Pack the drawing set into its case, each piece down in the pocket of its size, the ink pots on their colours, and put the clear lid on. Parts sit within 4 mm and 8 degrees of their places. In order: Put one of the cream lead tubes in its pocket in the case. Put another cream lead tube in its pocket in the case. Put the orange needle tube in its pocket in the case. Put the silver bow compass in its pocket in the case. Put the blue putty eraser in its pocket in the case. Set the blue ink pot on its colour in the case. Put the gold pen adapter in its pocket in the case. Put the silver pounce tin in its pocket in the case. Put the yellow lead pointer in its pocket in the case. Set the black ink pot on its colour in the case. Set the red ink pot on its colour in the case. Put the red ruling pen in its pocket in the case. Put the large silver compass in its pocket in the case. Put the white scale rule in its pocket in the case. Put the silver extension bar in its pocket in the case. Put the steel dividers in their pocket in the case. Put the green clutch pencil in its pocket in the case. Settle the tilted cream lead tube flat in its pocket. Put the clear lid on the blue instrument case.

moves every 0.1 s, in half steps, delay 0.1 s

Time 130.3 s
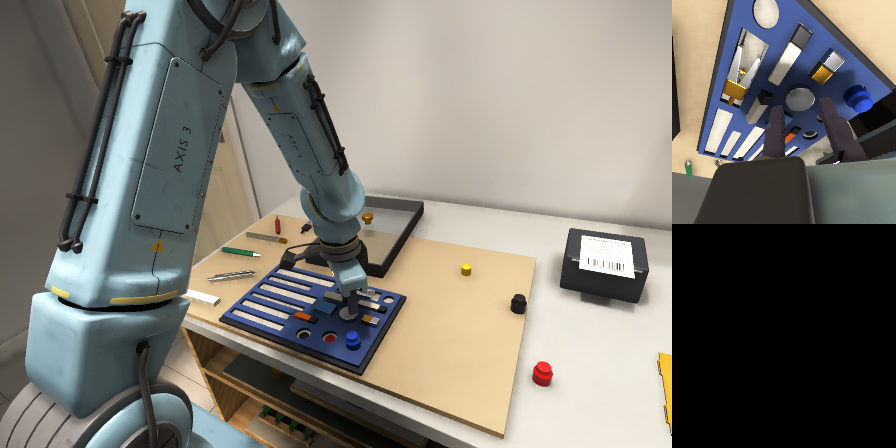C529 R491611385499600500525500403035e470489351

R594500539500502500491
R609500544
R612500547
R615500548
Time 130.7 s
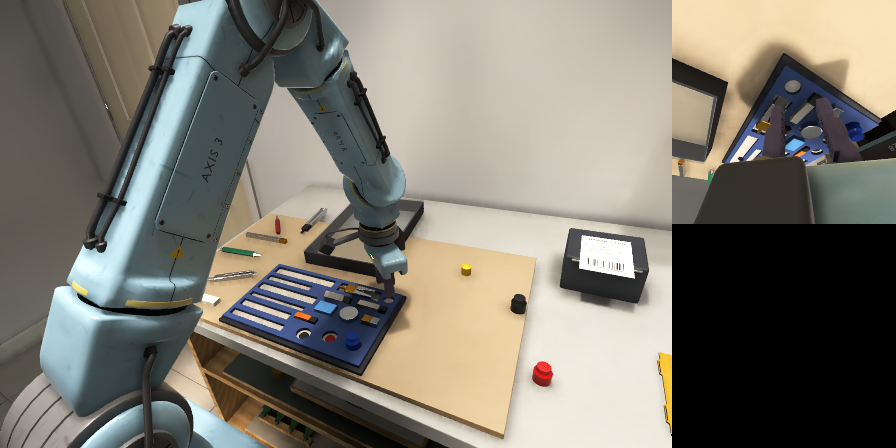C529 R509610393498600500524500403028e481494353

R613502549499502498500
R612502547
R600504544
R583508535
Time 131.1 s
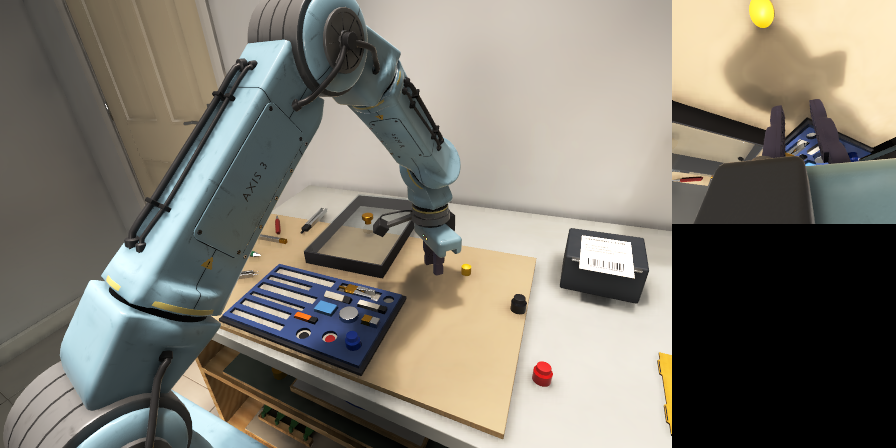C529 R534610404499600500524500403026e493507358

R557510524502502499500
R531508513
R513504505
R503502503
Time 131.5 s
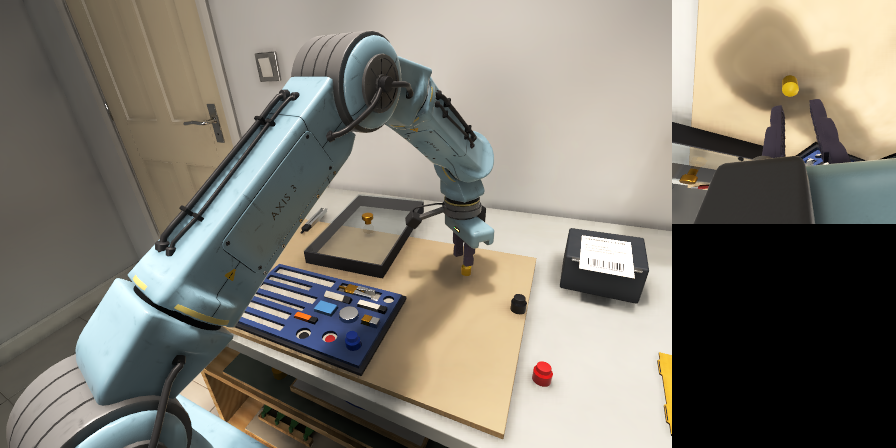C529 R548612410498600500523501403026e501516361

hold
R500500500
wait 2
R503506501
R505514502
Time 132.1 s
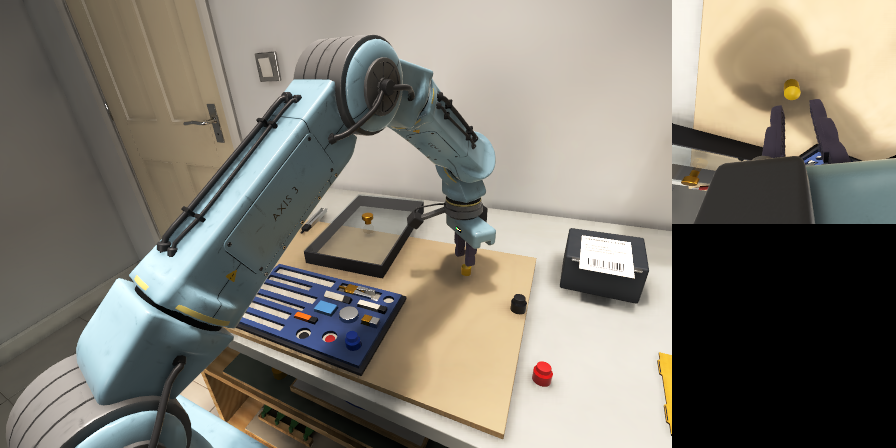C529 R548612410499600501523501403026e501517361

R507522501
R507526501
R505524502
R503520501
